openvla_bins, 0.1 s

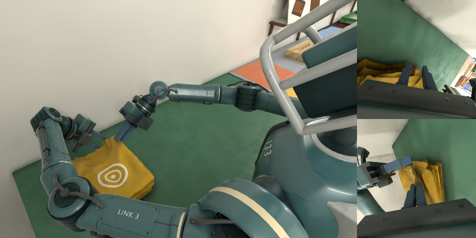R -198 65 805, -64 77 2, 51 40 76, 4. L -279 79 838, 41 36 84, 53 -84 10, 28. Base. Camera 638, -1 -79 -62

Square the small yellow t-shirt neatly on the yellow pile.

128 128 128 128 128 128 3 128 128 128 128 128 128 49 128 128 128
